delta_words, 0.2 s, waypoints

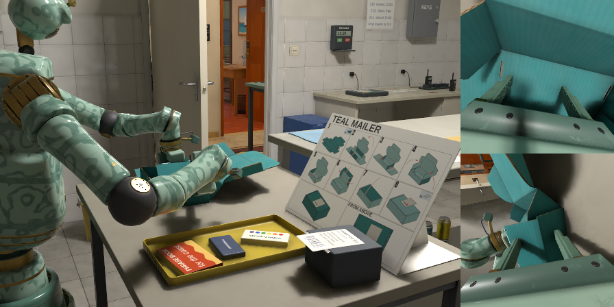R -102 400 1278, -28 46 84, 18 89 -43, 69. L -170 463 1421, 10 99 4, 39 0 -92, 95. Base. Camera 478, 0 25 97, 100 0 0

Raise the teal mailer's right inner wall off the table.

R right 12 down 2 near 24 ccw 2 tipleft 2 close 1 L down 7 away 1 tipaway 0 open 1 B500500500
